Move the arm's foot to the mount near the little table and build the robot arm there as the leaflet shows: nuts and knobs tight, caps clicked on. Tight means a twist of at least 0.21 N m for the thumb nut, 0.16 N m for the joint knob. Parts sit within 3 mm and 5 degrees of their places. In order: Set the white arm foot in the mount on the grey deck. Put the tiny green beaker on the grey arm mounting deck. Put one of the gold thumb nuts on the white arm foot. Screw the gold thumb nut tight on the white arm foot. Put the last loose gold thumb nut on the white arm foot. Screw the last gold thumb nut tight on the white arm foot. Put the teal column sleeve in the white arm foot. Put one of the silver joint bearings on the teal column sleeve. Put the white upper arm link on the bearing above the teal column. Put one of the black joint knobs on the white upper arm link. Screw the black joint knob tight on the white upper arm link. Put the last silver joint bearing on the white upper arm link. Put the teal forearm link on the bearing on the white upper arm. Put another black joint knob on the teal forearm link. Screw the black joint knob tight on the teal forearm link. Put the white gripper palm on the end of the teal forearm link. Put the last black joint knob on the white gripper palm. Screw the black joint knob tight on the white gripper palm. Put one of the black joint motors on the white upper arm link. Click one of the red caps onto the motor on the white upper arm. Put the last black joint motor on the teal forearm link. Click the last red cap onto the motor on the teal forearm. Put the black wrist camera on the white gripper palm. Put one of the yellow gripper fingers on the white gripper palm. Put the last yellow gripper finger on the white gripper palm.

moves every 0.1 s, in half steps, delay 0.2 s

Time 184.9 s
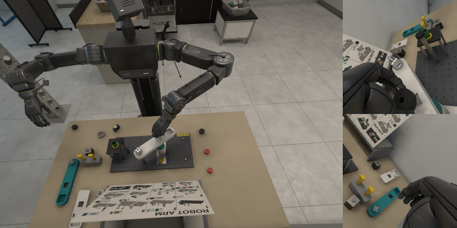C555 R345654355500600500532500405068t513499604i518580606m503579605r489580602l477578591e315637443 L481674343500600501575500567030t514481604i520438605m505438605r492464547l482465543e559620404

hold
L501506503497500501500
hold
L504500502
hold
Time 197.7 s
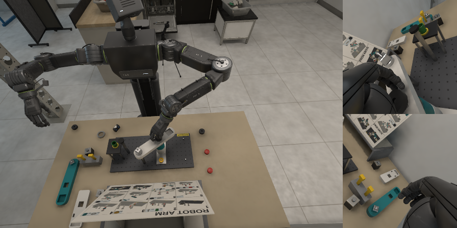C555 R345654356500600500532500405068t513499604i518580606m503579605r489580602l477578591e315637443 L477683345500600500573500568043t512487604i520434605m505430605r492466555l482467550e558625402

L527500453i500497500m500499500
L537498456t496497500
L550500488
L558500527t495491500i500499500
L534500547t499496500
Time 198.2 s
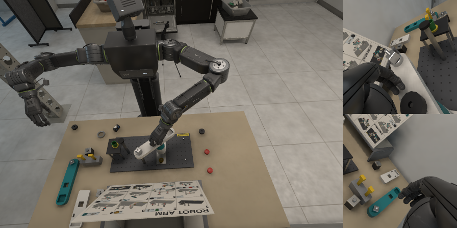C555 R346654356500600500532500405068t513499604i518580606m503579605r489580602l477578591e315637443 L479683336500600500573500568046t514493604i520434605m505434605r492466555l482467550e553625397

L497498548t500499500
L474498549t501501500
L464498551i501509500
L448498525i503512500e477494472
L437498491i502514500m502506499
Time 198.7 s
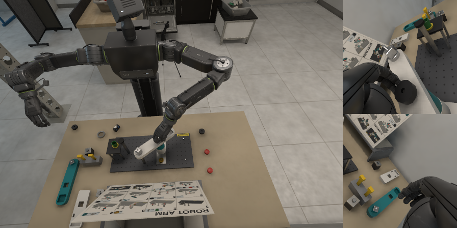C555 R346654355500600501532501405068t513499604i518580606m503579605r489580602l477578591e315637443 L482683342500600499572501569048t512487604i518424605m503430606r492466555l482467550e558625403

L465498468m502509499
L504500459i500499500m501503500
L530502452m501500500
L533500452t497498500m500499500
L526502473497490501500t492496500i500498500
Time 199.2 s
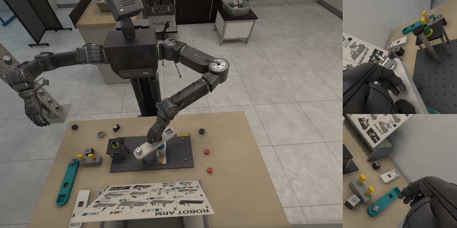C555 R345654356500600500532500405068t513499604i518580606m503579605r489580602l477578591e315637443 L476683340500600501573500568043t518491604i520436605m505435605r492466555l482467550e553624397

L519504499498478499500t485494501
L507504524500470500500t487488500
L503502538500470500500t492491499
L501498532498478499500t494493499
Lt499497499e503494504
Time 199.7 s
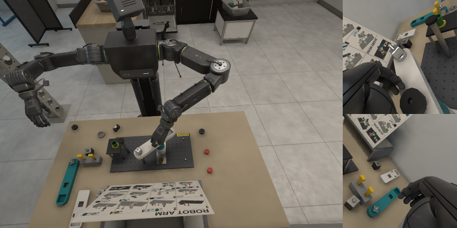C555 R346654355500600501532501405068t513499604i518580606m503579605r489580602l477578591e315636443 L480684338500600501564500577042t510488605i520433605m505434605r492466555l482467550e554625398

L501498507500496500500t504502500
Lt505504501
L502500501
hold
L501498503t501495500i500505500m500505500
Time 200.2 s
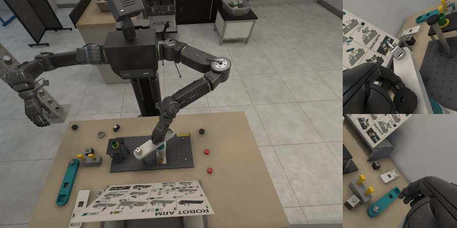C555 R345654355500600501532500405068t513499604i518580606m503579605r489580602l477578591e315637443 L479683341500600500558500581041t511487604i520433605m505434605r492466555l482467550e555624399

L498498504i500510500m500510500
Lt500495500i500505500m500505500
Lt500496500i499499500m500499500
L500498504500506500500t500495499i499502499m500502499
L501498503500516500500t501485497i499508499m500508498r500500498l501500498
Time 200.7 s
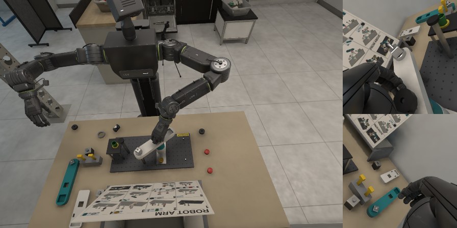C555 R345654355500600501532500405068t513499604i518580606m503579605r489580602l477578591e315637443 L479683340500600500558500581033t512484605i521438605m505439606r492466555l482467550e555624399

L501498503499526502500t502477493i499514497m500513496
L499498502499532502500t502476493i499514497m500514496r500500497
L501498503499534502500t501475493i499514497l501500498
L500498504500534500500r500500498
L500498504500534500500t498475492r500500498l500500498
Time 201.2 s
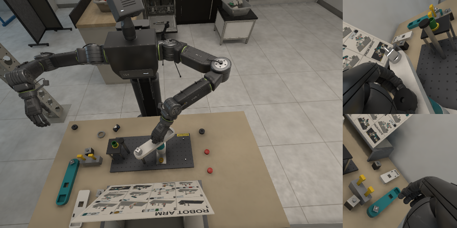C555 R346654355500600501532500405068t513499604i518580606m503579605r489580602l477578591e315637443 L479683340499600500569500572030t515482604i520438605m504440605r492466553l483467548e556624399

L497498505500536500500t496476492r500500498l500500498
L497498505500532500500
L497498505500526500500t495476492r500500498l500500498
L499500506499518502500
L499500506499514502500t493476492r500500498l500499498
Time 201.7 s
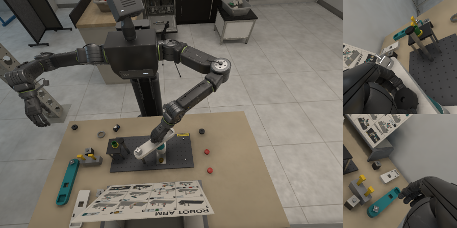C555 R346654355500600500532500405068t513499604i518580606m503579605r489580602l477578591e315637443 L479683340500600500585500553030t517482605i520438605m504440605r492466550l483467545e555625399

L500498504500514500500
L501498503500500500500
Lt492476492r499499499l500499499
hold
hold
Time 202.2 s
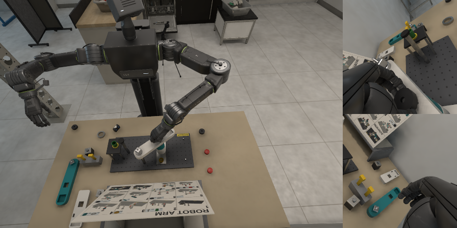C555 R345654355500600500532500405068t513499604i518580606m503579605r489580602l477578591e315637443 L479683340499600500587501550030t517482605i520439605m504440605r492466548l482466543e555626399

hold
Lt491475491i499513497r500499499
Rt500499500i500501500m500501500r500499500
Rt500497500i501504500m501503500r500488499l500499500
Rt500493500i502507499m501506500r501468489l502478501
Rt500492499i502507499m502508500r502457469l505458487
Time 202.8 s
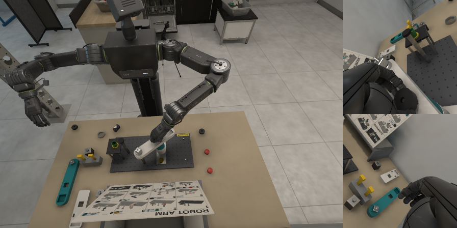C555 R345654355500600500532500405069t513499604i518580606m503580605r489580602l477578591e315637443 L479683340499600500586501550030t515482604i521439605m504440605r491465547l482465543e555626399

Rt500494499i501505499m501507500r502467458l505460466
Rr502485469l504479459 Lt490475491m501513495r500499500
hold
hold
R514522508500486500500t500501501i500499501m500499500r500501496 Lt492479493i499510498m500511496
